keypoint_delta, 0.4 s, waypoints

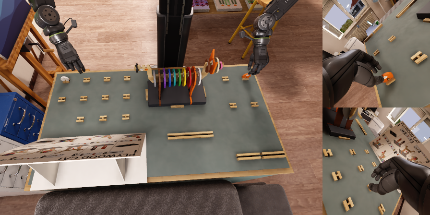R -331 574 481, 5 100 -8, 54 -9 -83, 15, tips 13 26 104, 20 53 105, 6 53 105, -9 34 55, -18 33 50. L 427 639 531, 0 99 -10, -6 10 99, 15, tips 13 -26 104, 20 -53 106, 5 -53 105, -9 -34 55, -18 -33 50. Base. Camera 710, 1 89 46, 100 -1 0

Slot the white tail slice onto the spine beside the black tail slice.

R384571528507500504474498484t500501500i500500500m500500500r500500500l500500500 L500500500499501504500500495t500500500i500500500m500500500r500500500l500500500 B500500500
